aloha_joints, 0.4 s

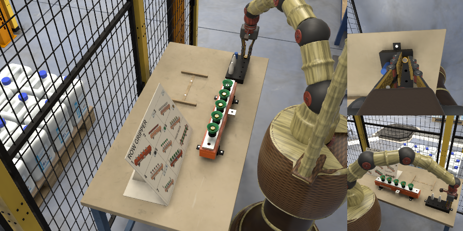R joints 42 50 25 56 0 48 28, 581 -499 874, 1 0 -100, -94 -33 0, 16. Torso joints 303. Base. Camera -142 1054 2136, 44 -54 -72, -79 -61 -2
[0.737, 0.866, 0.440, 0.984, 0.001, 0.838, 0.493, 0.12, 0.303, 0.000, 0.000, 0.000]

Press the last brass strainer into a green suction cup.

[0.735, 0.817, 0.441, 1.015, 0.003, 0.856, 0.493, 0.06, 0.303, 0.000, 0.000, 0.000]
